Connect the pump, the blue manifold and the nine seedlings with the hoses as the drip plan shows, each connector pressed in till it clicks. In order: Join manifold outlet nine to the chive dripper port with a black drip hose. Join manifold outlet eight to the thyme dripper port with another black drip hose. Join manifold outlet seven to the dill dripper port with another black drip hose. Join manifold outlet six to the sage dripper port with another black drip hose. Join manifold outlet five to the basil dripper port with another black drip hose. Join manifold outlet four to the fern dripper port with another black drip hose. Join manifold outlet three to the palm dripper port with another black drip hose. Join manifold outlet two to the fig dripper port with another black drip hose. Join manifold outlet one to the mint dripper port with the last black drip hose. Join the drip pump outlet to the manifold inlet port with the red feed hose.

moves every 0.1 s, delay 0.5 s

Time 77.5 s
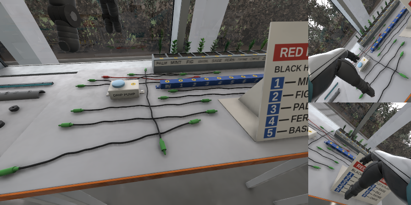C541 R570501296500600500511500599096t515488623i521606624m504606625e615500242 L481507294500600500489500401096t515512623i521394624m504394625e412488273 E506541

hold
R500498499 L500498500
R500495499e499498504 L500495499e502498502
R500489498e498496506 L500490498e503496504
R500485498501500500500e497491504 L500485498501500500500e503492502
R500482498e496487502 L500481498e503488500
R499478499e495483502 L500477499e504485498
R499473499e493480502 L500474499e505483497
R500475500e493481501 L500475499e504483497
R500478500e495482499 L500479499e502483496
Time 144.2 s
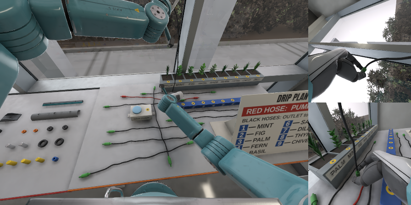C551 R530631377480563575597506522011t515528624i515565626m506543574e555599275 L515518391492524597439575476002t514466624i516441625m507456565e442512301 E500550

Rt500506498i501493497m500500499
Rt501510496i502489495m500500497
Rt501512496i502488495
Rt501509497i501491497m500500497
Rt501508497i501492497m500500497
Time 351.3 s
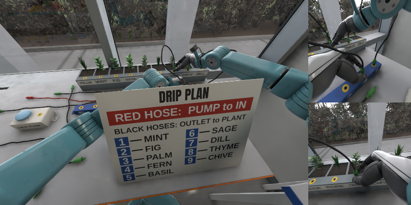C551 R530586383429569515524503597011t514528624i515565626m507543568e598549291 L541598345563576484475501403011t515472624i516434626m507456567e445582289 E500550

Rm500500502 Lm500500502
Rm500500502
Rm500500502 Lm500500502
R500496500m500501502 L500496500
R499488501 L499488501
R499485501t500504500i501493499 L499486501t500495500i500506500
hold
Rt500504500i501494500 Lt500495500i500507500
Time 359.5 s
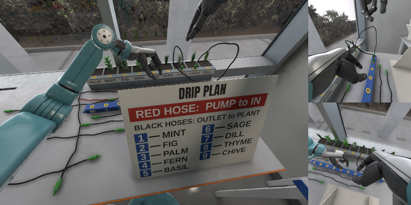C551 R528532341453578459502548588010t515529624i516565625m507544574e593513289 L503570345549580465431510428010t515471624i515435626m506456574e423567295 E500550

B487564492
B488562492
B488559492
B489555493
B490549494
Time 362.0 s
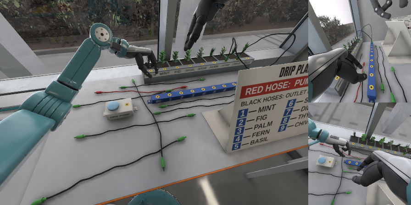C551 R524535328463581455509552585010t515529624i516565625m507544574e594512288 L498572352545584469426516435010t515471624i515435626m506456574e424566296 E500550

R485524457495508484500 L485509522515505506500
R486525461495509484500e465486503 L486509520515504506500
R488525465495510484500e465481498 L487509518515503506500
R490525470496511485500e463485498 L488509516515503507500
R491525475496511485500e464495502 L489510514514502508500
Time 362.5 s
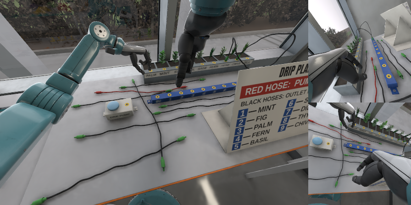C551 R516546301481585450531553579010t515529624i516565625m507544574e588505288 L490576365536592485418523448010t515471624i515435626m506456574e427560299 E500550

R493525479496512486500e465502504 L491510513514502508500
R494525482497513486500 L491510511514502507500
R495524486497513486500 L492509508514501508500
R496524489497513487500 L493509506513500508500
R498524493497514488500e479522510 L494509505513500508500
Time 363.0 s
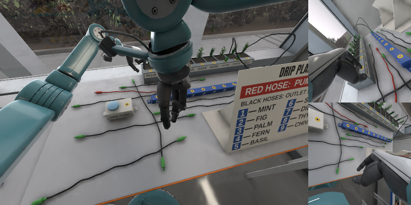C551 R510559282497584445559546566010t515529624i516565625m507544574e570498289 L483581376525597509412526461010t515471624i515435626m506456574e427558299 E500550

R499524496497514488500e486533515 L494509505513501508500
R500524498497515489500e490540516 L494509504513500509500
R500524499498515489500e495543515 L494510503512499509500
R501524500498515489500e496542512 L495509502512500509500
R501525501497515489500e499544510 L496510501512500509500
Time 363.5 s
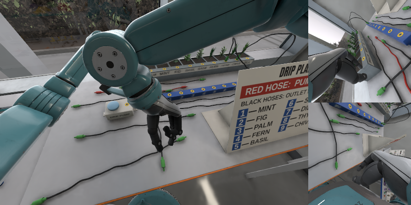C551 R507572274504580440583531547010t515529624i516565625m507544574e553501291 L478586381511594532408522469010t515471624i515435626m506456574e424562298 E500550

R501526501497515489500e500546508 L496512501512500509500
R501528501496515490500e501544505 L496515502512500509500
R501529500496514491500e501538502 L496516502511501509500
R501528500497511492500e499530499 L497518500509501508500
R500518500498506495500e498516499 L498513500506501504500
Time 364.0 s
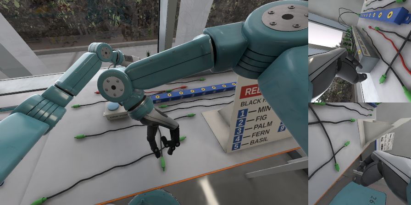C551 R507585273503576435597513520010t515529624i516565625m507544574e549521299 L474591384497584553405513473010t515471624i515435626m506456574e419567294 E500550

hold
L500501500500500500500
hold
hold
hold
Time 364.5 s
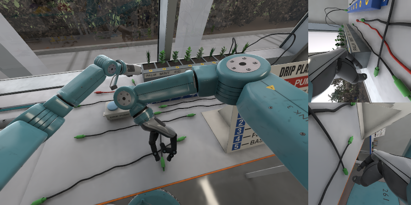C551 R507599273499571429600497496010t515529624i516565625m507544574e549542301 L472599385485571568403504476010t515471624i515435626m506456574e416573290 E500550

hold
hold
R501499500500501500500
hold
R500500500
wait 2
R501489498e500487500 L500493501
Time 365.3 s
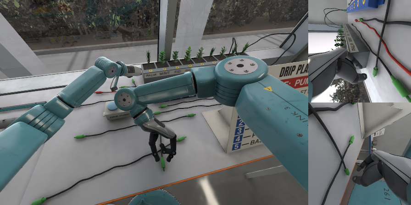C551 R507599273499571429600496496010t515529624i516565625m507544574e548543301 L472599385485571569403504476010t515471624i515435626m506456574e415574290 E500550

R502481496e501478500 L501488501
R501495499e500493500 L500496500
R499514503e499515500 L499509499
R499515503e498517500 L498511500
hold
R500500499
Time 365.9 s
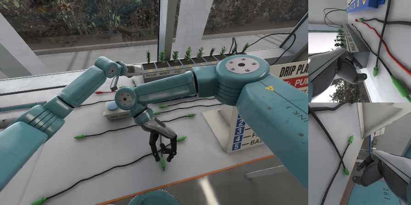C551 R508597273499571429600496495010t515529624i516565625m507544574e549541301 L472598385485571569403504476010t515471624i515435626m506456574e416574290 E500550

hold
hold
hold
R498491500 L497494503
R496484501499501500500e497487500 L495491505500501501500
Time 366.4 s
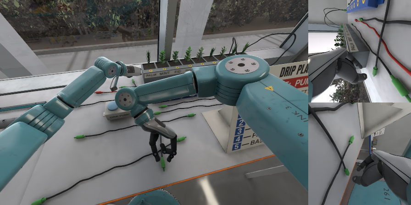C551 R508599273499571429600496495010t515529624i516565625m507544574e549543301 L472599385485571569403504476010t515471624i515435626m506456574e415574290 E500550

R495496503500500500500e496497499 L495497504
R496512504e495513499 L498507501500499500500
R498513503500499500500e497515499 L499508500
L500503500
hold
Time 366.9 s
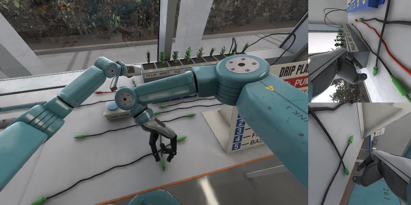C551 R507598273499571429600496495010t515529624i516565625m507544574e549542301 L471598386485571569403504476010t515471624i515435626m506456574e415573290 E500550

hold
hold
hold
hold
hold
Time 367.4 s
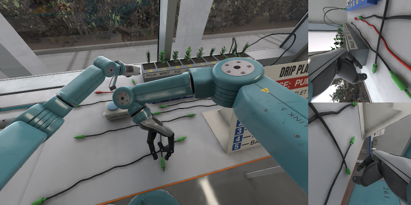C551 R506599274499571429600496495010t515529624i516565625m507544574e547544300 L470599386485571569403503475010t515471624i515435626m506456574e415573290 E500550

L501499501
hold
L500500500
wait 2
B499498500
B497495500
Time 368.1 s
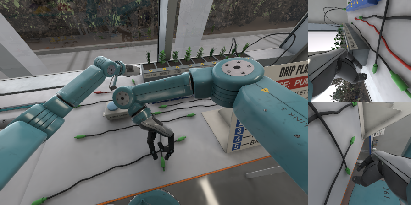C551 R506599274499571429600496495010t515529624i516565625m507544574e547544301 L470599387485571569403503475010t515471624i515435626m506456574e416573290 E500550

B496494500
hold
hold
hold
hold
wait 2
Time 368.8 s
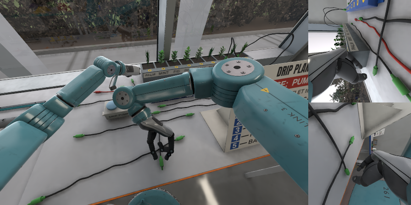C551 R506599274499571429600497495010t515529624i516565625m507544574e547544301 L470599387485571569403503475010t515471624i515435626m506456574e415573290 E500550

hold
Re498492500
Re494481500
Re490473498
Re488470496
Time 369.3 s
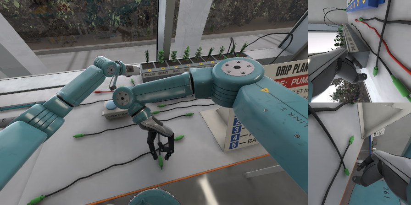C551 R506599274499571429600496495010t515529624i516565625m507544574e547544301 L470599387485571569403503475010t515471624i515435626m506456574e415573290 E500550

Re487473495
hold
hold
hold
hold
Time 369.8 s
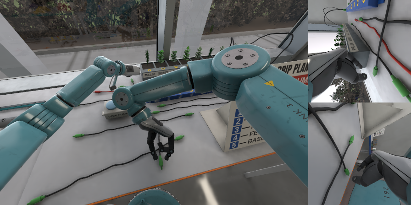C551 R506599274499571429600496495010t515529624i516565625m507544574e545538300 L470599387485571569403503475010t515471624i515435626m506456574e415573290 E500550

R500501500 L499500500500501500500
R500506500500496500500 L496502498500505500500
R499511500500493500500e492511499 L493504495500509500500
R498514499500492500500e492516499 L491506494500511500500
R498513499500492500500e492515499 L491507495500511500500
R499508500e495509499 L495511497500507499500
